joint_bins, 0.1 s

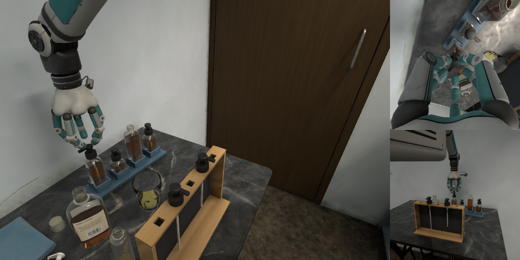R joints -12 76 49 0 55 -153, 755 145 190, 0 0 -100, -96 27 0, 33, tips 0 -25 147, 23 -8 147, 14 20 147, -14 20 147, -24 -8 147. Torso joints 863. Base. Camera 221 346 518, 53 -67 -53, -78 -62 0

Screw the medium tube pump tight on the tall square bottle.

128 130 126 128 128 128 53 128 128 128 128 128 128 128 128 128 128 128 128 128 128 128 128 128 128 128
